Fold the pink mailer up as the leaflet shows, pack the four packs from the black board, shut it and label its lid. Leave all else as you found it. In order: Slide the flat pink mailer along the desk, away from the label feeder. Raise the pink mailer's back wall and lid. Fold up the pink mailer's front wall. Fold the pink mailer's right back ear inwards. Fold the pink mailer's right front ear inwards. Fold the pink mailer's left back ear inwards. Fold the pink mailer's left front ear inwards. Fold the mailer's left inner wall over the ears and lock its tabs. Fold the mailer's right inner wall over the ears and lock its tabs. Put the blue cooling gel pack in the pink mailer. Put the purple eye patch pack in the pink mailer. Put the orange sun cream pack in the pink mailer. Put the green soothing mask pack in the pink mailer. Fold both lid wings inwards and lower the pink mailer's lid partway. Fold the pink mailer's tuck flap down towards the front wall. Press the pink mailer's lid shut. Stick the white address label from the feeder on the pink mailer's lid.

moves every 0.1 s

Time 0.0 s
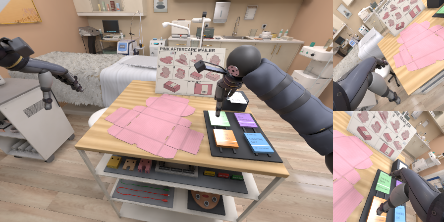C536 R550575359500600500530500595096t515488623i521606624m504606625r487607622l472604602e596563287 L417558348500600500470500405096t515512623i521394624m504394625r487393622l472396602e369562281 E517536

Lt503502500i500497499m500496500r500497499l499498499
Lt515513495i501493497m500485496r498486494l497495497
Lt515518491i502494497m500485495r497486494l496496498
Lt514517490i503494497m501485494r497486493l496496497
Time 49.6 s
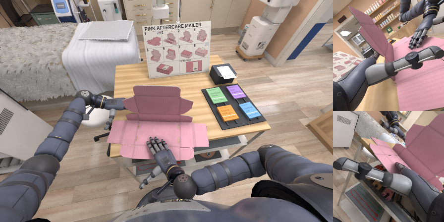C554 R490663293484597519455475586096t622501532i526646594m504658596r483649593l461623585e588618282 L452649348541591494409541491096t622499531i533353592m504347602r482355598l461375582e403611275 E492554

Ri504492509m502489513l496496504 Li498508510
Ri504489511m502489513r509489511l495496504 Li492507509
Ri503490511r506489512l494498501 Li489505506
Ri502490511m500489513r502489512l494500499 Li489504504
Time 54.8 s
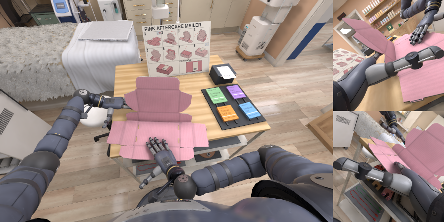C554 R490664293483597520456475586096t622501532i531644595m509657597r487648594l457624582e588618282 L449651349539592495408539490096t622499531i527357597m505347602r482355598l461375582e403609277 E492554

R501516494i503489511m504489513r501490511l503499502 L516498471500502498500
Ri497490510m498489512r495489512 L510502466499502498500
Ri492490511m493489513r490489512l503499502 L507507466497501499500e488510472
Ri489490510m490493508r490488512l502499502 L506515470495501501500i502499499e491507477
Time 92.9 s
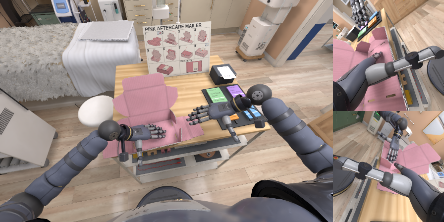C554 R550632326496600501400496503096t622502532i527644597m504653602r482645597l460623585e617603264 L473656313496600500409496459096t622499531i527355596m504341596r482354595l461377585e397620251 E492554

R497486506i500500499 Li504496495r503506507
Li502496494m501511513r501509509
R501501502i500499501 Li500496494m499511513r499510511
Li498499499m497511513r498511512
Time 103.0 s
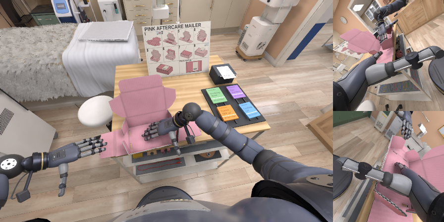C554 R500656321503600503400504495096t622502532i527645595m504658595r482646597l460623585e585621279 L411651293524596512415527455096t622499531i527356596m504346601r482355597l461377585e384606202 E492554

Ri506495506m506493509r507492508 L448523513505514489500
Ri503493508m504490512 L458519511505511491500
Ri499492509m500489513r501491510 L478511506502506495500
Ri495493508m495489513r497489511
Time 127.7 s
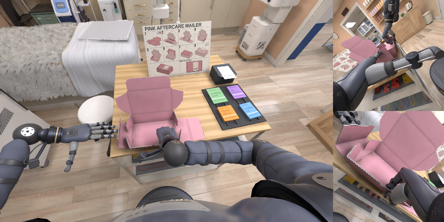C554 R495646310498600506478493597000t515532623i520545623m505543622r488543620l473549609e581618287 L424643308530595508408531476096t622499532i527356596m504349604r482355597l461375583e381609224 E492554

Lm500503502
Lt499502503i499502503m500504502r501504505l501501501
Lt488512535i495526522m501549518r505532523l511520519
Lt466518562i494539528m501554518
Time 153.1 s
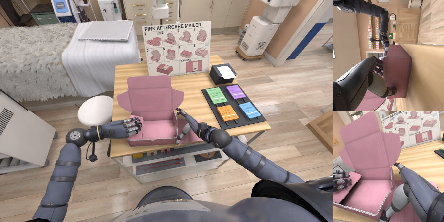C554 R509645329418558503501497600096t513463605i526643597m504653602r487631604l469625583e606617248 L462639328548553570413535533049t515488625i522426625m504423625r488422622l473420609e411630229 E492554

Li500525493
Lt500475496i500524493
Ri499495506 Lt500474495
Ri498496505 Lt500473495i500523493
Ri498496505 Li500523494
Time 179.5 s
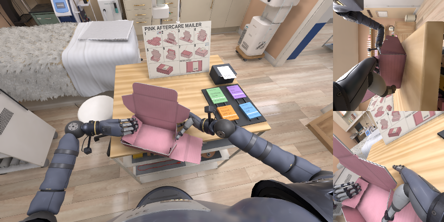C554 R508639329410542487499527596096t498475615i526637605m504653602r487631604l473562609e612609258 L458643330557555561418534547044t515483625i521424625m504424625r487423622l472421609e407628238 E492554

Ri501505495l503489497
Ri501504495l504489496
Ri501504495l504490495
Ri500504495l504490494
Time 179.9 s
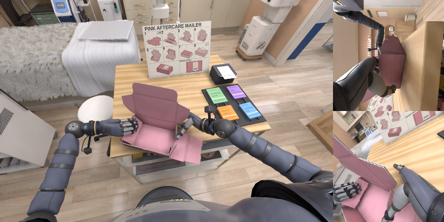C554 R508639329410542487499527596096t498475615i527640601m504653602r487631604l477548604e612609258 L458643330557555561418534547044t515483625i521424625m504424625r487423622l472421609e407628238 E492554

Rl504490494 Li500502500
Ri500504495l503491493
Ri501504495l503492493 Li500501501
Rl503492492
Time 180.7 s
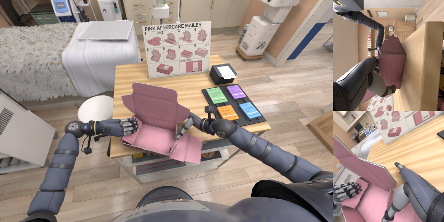C554 R509638329410542488500527596096t498475615i527646595m504653602r487631604l485528586e612610257 L458643330558555561418534547044t515483625i521424626m504424625r487423622l472421609e407628237 E492554

R512489491500510500500i500498502l500499496 Li501502499
R507494494l500499496
hold
R499500501500500500500l500500497
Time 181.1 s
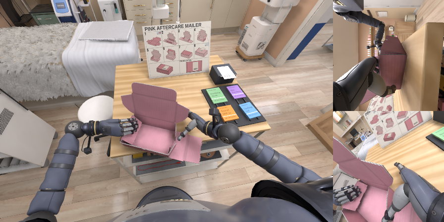C554 R512635327409542497509526596096t498475615i527644597m504653602r487631604l485527581e612611250 L458643330557555561418534547044t515483625i522425625m504424625r487423622l472421609e407628238 E492554

Rl500500497
R500500499l500500497 Li500501500
Rl500500497
Rl500500497 Li499500500
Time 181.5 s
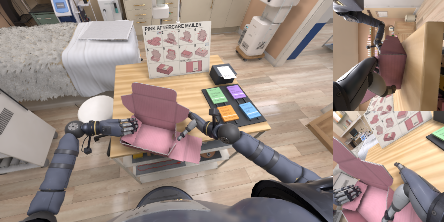C554 R512635327409542497509526596096t498475615i527644597m504653602r487631604l485527577e612611250 L458643330558555561418534547044t515483625i522424625m504424625r487423622l472421609e407628238 E492554

Rl499501497
R501500500500501500500l499501497
R503498500500502500500l499501497
R503496495501505501500l500500496 L500501500
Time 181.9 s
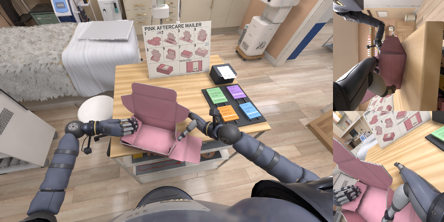C554 R512635327409542498510527596096t498475615i527644597m504653602r487631604l484528573e612611249 L458643330558555561418534547044t515483625i521424625m504424625r487423622l472421609e407628237 E492554

R502495484501511503500l500501496 L500501501500499500500
R500496472501515504500l500501496
R497498466502517505500l499501497
R492499466502516506500l499501497
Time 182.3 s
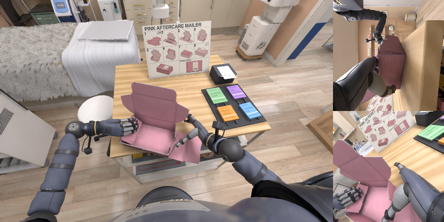C554 R513633319408538513524526594096t498475615i527644597m504653602r487631604l484529568e601618225 L458643330557555561418534546044t515483625i521423625m504424625r487423622l472421609e407628237 E492554

R484501468501515504500l499501497 Li501501501
R478503472500512502500l499501497
R478506478500509501500l499501497
R484509487500505500500l499502497 Li500502500
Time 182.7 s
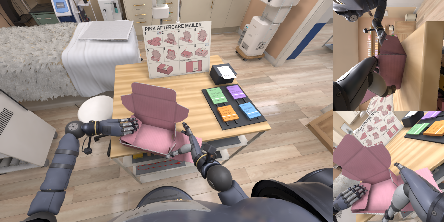C554 R505634306412533533542526587096t498475615i527644597m504653602r487631604l482530563e577619199 L458643330557555561418534546044t515483625i521423626m504424625r487423622l472421609e407628238 E492554

R492512496l499502497 L500500500
R499512504500498500500l499502497 Li500502499
R503507511500496500500l499502497
R505502515500494500500l499502497e529509531
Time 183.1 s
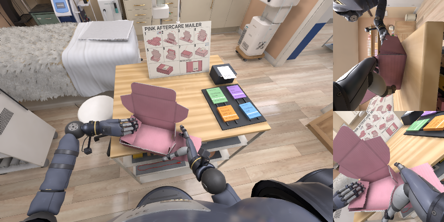C554 R503639307411533532542526587096t498475615i527644597m504653602r487631604l481533559e575620200 L458643330557555561418534546044t515483625i521424625m504424625r487423622l472421609e407628237 E492554

R505500516500493500500l499502497
R506500516500492500500t497501499l499502498
R505500516500491500500t496501499l499502498
R505500516500490500500t494501498l499502498
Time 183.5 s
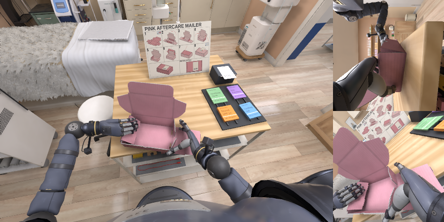C554 R505639313408533522531526592096t495475613i527644597m504653602r487631604l480536556e590622216 L458643330557555561418534546044t515483625i521425625m504424625r487423622l472421609e407628237 E492554

R504499516500489500500t495499498
R504500517500489500500t497498498l500501499
R503500517500490500500
R503500515500491500500t497501499
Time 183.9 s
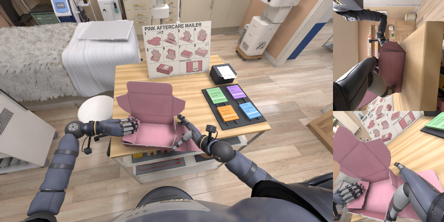C554 R507639320406533507516526595096t490473611i527644597m504653602r487631604l479538554e604618236 L458643330557555561418534546044t515483625i521424625m504424625r487423622l472421609e407628237 E492554

Rt497502500 Li499500500
R501500502
hold
hold
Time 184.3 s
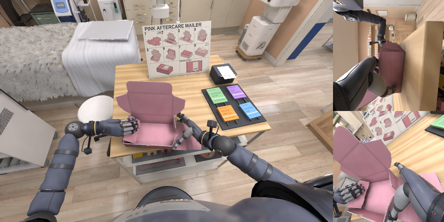C554 R507639322406533503512526596096t487475611i527644597m504653602r487631604l480538554e608615241 L458643330557555561418534546045t515483625i520423625m504424625r487423622l472421609e407628237 E492554

R510494499 Lt500499499i501501500
R520488499
R525486498
R523487498
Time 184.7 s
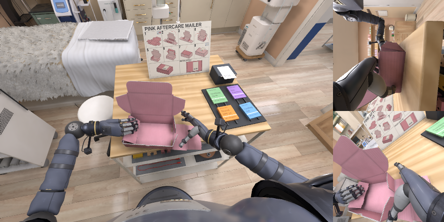C554 R513635321406533503512526596096t487475611i527644597m504653602r487631604l480538554e615609241 L458643330557555561418534546045t515483624i521423625m504424625r487423622l472421609e407628237 E492554

R514492499 Lt500498500
hold
Lt501498501
hold
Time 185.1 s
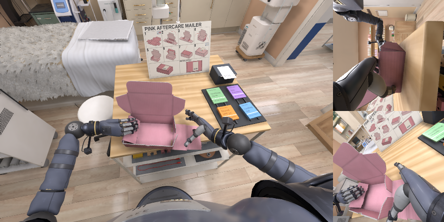C554 R518633321406533503512526596096t487475611i527644597m504653602r487631604l480538554e618605241 L458643330557555561418534546044t515483624i521423625m504424625r487423622l472421609e407628237 E492554

Rt502500500
Rt503501502i499495506m500498503 Lt500499500
Rt512504506i497487513m500487511r500496504l501498505
Rt513509509i496473522m500474518r500489510l501498527
Rt520511509i496473519m500461518r500486512l497521550
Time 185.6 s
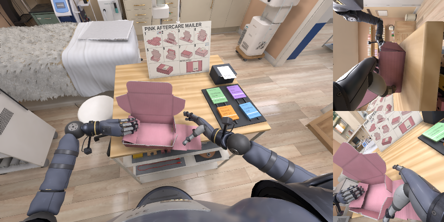C554 R518633321406533503512526596096t495478615i525634606m504645610r487628607l480536558e618605241 L458643330557555561418534546044t515483625i521423625m504424625r487423622l472421609e407628237 E492554

Rt516509506m500473511r500485511l490558544
Rt512505503i498487506m500482505l490562520 Li500502500
Rm500492501r500491505l495543497
Rl501515495
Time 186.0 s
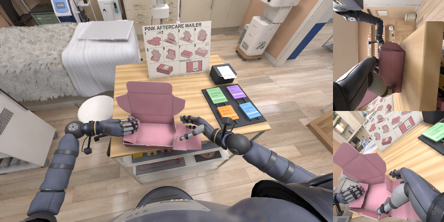C554 R517633321406533503512526596096t515489623i521607624m504608625r487611620l471597606e618605241 L458643330557555561418534546044t515483625i521424626m504424625r487423622l472421609e407628237 E492554

Rt500505501i500494501m500495500r500493502l501496501
R502498499507495495500t500515501i500485501m500488500r500487500l501491504
R504496498516490488500t500517501i500485501m500487500r500488500l500494503
R506495498521487485500t500514500i500487500m500487500r500489500l500491502
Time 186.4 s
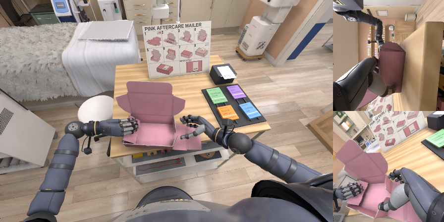C554 R518632320409541501507514599078t515502624i521592625m504596625r488597622l473593608e621601243 L458643330557555561418534546044t515483625i521424626m504424625r487423622l472421609e407628237 E492554

R506494497522487485500t500514500i500487500m500487500r500488500l500490501 Lt500499499
R505494497522487485500t500514500i500488500m500488500r500488500l500488500
R504495496522486485500t500514500i500488500m500488500r500488500
R504495496522486485500t500510500i500489500m500488500r500488500l499491499
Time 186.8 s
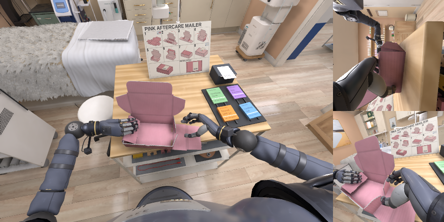C554 R521631319421561500486482597045t515519624i521577625m504581625r488582622l473579609e626593249 L458643330557555561418534546044t515483624i521424626m504424625r487423622l472421609e407628237 E492554

R504495497522487485500t500502500i500495500m500489500r500488500l500495500
R503495497522487485500t500501500i500496500m500496500r500495500l500495500 Li500501499
R502496496521486485500t500499500i501500500r500496500 Lt500499500
R501496497521486485500t500506499i500496499m499500500
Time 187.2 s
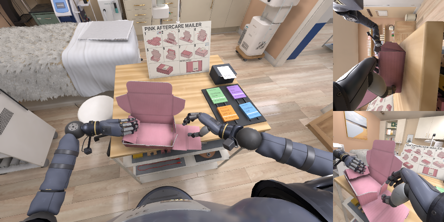C554 R523629318436577508461459582034t515522624i521570625m504572625r488572622l473572609e629585253 L458643330557555561418534546044t515483624i521424625m504424625r487423622l472421609e407628237 E492554

R500496498522487485500t499500500i500499500 Lt499499501
R499497499522487485500t500505499i500497500r500499500
R497497499522487485500t501515497i500492499m500496499
R495498501522487485500t500500501i500501500m501500500 Li501502500
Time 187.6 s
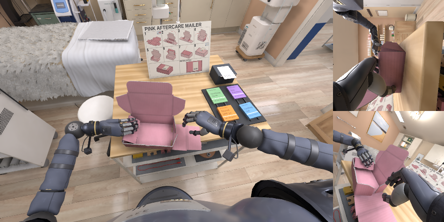C554 R523628318452585523436448557024t515529623i521566625m504571625r488570622l473572609e630580258 L458643330557555561418534546044t515483625i521424625m504424625r487423622l472421609e407628237 E492554

R494498502521486484500m500499500
R491499503521486484500i500505501m500500501 Lt500498500i500502501
R488499505522487485500
R485500506522487485500
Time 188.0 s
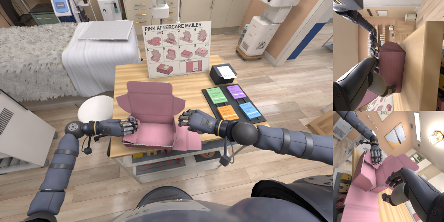C554 R521628320465585540417452529029t515525625i521569625m504570625r488570622l473572609e629579265 L458643330557555561418534546044t515483625i521424626m504424625r487423622l472421609e407628237 E492554

R485501506522486485500
R485501507521486485500
R486501507521487485500 Lt501499499
R486501507522487485500 Li500501499
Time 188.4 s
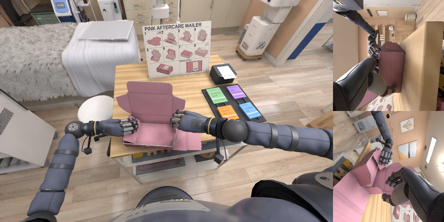C554 R514628324474574562404471495030t515525625i521570626m504570625r488570622l473572609e624582275 L458643330557555561418534546044t515482625i521424626m504424625r487423622l472421609e407628237 E492554

R486501507522487485500
R490500505515491490500
R496500502505496496500
Li500501500
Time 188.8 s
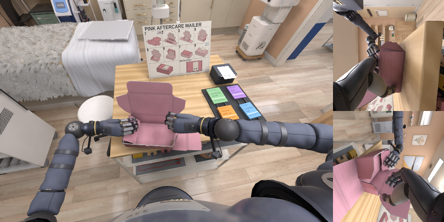C554 R510628326476563574403489477030t515525625i521570626m504570625r488570622l473572609e621583281 L458643330557555561418534546044t515482624i521424625m504424625r487423622l472421609e407628237 E492554

hold
R500501499
R500509500e499502500
R500520502
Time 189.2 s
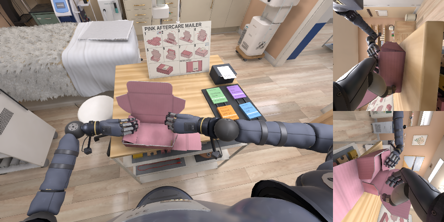C554 R510629326476564573403489478030t515525625i521570626m504570625r488570622l473572609e621583281 L458643330557555561418534546044t515482624i521424625m504424625r487423622l472421609e407628237 E492554

R500525503
R500525502
R500521501
R500516501
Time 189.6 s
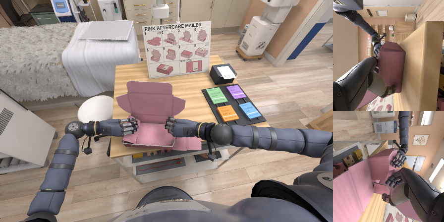C554 R510640327476564573403489477030t515525625i521570626m504570625r488570622l473572609e619589279 L458643330557555561418534546044t515482624i521424625m504424625r487423622l472421609e407628237 E492554

R500509501 Lt500500501i500501501
hold
hold
hold
Rt500504500i500497500m500497500r500497500l500497500 Li500501499
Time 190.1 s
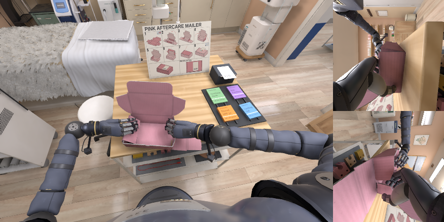C554 R510642328476564573403489478029t515525625i521569626m504570625r488570622l473572609e619590279 L458643330557555561418534546044t515483625i521424626m504424625r487423622l472421609e407628237 E492554

Rt500507500i500495500m500495500r500495500l500495500
Ri500494500m500495500r500495500l500495500
Rt500506500i500494500m500495500r500495500l500495500
Rt500505500i500494500m500495500r500495500l500495500 Lt500499499
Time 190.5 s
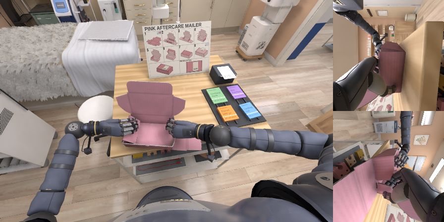C554 R510642328476564573403489478015t515533625i521562626m504563626r488563622l473565609e619590279 L458643330557555561418534546044t515483625i521424625m504424625r487423622l472421609e407628237 E492554

Rt500505500i500494500m500494500r500495500l500496500
Rt500506500i500494500m500494500r500495500l500496500
Rt500506500i500494500m500494500r500495500l500496500
Rt500506500i500494500m500494500r500495500l500496500
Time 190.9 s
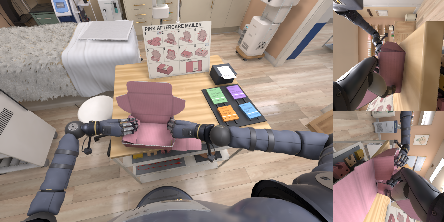C554 R510642328476564573403489478002t515539625i521555626m504556626r488557622l473560609e618590279 L458643330557555561418534546044t515483624i521424625m504424625r487423622l472421609e407628237 E492554

Rt500503499i500495499m500494499r500494500l500496500
Rt501507497m500499499r500493500l500492500
Rt501515494i499494497m500499498 Lt499499500
Rt502521492i499492496m501498498r500497499l500495500
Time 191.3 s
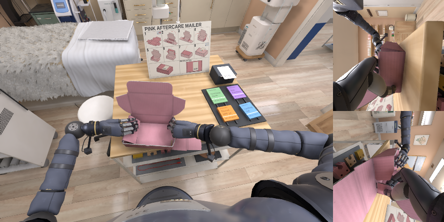C554 R510642328476564573403489477000t515540625i521554626m504554625r487553623l473552609e619590279 L458643330557555561418534546044t515483624i521424625m504424625r487423622l472421609e407628237 E492554

Rm501497498r501495498
Ri499491496
Rt502518493m500496498
Rr501494497 Lt500499500
hold
R500501499 Li501502500
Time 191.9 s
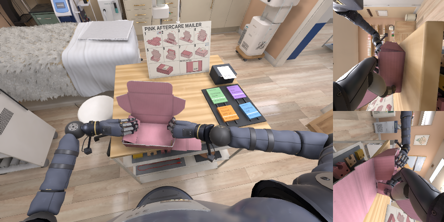C554 R510642328476564573403489477000t515541624i520554625m504554625r487553623l473551609e619590279 L458643330557555561418534546044t515483624i521424625m504424625r487423622l472421609e407628237 E492554

R500502497
R500504496
R500505496
R500506496 Li500501500
